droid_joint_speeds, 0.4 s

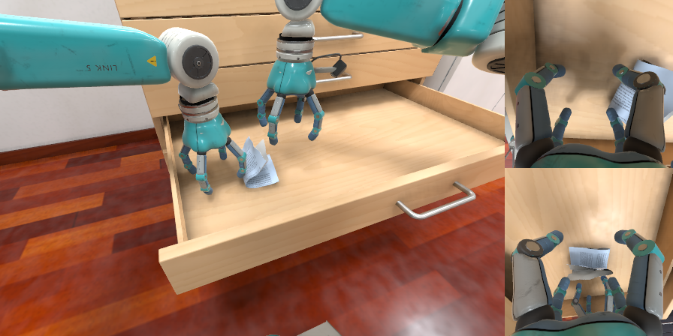R joints 64 50 -40 106 63 -100 -70, 510 -231 386, -4 1 -100, -59 80 3, 92, tips 0 -52 123, 53 0 123, 0 53 123, -53 0 123. L joints 91 9 -74 65 -116 76 44, 509 -78 316, 1 -9 -100, 86 -51 5, 86, tips 0 50 123, 49 0 123, 0 -49 124, -49 0 123. Torso joints 17. Camera 164 -29 607, 72 -27 -64, -34 -94 0

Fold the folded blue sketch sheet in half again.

[-0.17, -0.01, 0.25, -0.15, 0.23, 0.10, 0.34, 0.27, 0.000, 0.000, 0.000, 0.000, 0.000, 0.000, 0.000, 0.000, 0.000, 0.000, 0.000, 0.000, 0.00, -0.02, 0.07, -0.01, -0.07, 0.11, 0.64, 0.26, 0.000, 0.000, 0.000, 0.000, 0.000, 0.000, 0.000, 0.000, 0.000, 0.000, 0.000, 0.000, 0.000]
